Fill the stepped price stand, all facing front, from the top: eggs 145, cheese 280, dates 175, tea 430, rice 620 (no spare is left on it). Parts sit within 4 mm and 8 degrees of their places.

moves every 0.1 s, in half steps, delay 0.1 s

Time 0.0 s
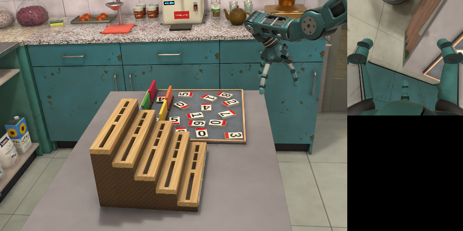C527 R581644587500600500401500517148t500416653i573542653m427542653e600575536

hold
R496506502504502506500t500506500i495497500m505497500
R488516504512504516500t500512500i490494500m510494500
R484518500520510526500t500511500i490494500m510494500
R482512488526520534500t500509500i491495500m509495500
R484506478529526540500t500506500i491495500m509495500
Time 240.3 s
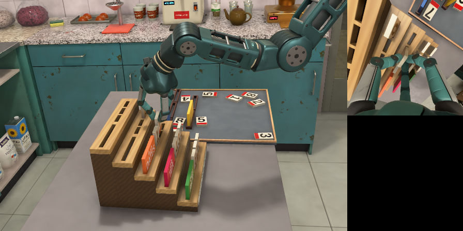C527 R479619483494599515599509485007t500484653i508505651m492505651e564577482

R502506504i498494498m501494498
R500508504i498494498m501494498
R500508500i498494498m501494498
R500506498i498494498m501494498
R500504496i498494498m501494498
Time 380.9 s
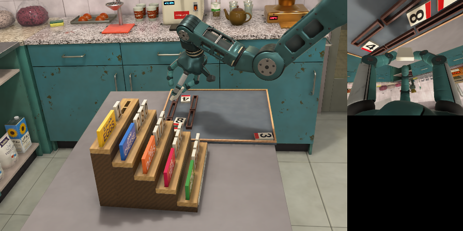C527 R489630557448582522417456467036t500472652i524514652m480511650e561597513

R463476440481568550500
R465470440477568544500
R467466440473568540500
R467462438470568536500
R467458438464570530500
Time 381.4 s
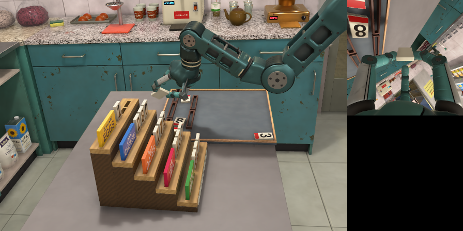C527 R479622540438561549443422526036t500472652i524514652m480511650e563601502

R467452436460572523500
R469448434456572519500
R467442434452572513500
R465438434448574509500
R463440432446576503500
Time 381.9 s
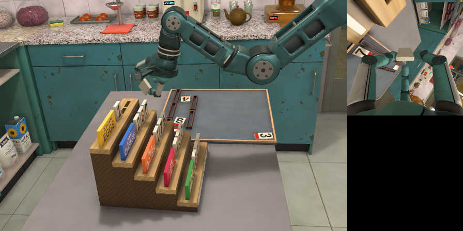C527 R470609522463572559496435576036t500472652i524514652m480511650e548588496

R461444429442576497500
R461456429440572493500
R465476434440568493500
R475502452454550493500
R488524476474528496500
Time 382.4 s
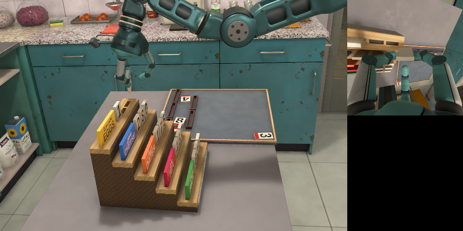C527 R461597502498597526554479582036t500472652i524514652m480511650e532562497

R496528492488512500500
R500516500
hold
hold
hold
